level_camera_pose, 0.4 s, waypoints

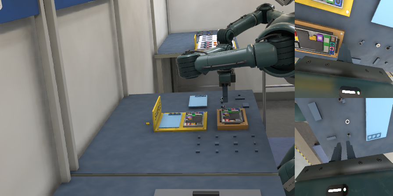R 330 495 1851, 0 100 0, -99 0 16, 16. L 289 532 1669, 0 100 0, 16 0 99, 0. Base. Camera 592, -2 29 96, 100 9 0
R582624713500600500401500516016 L572633667500600500516500599000 B500500500

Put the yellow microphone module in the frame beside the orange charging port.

B503492500
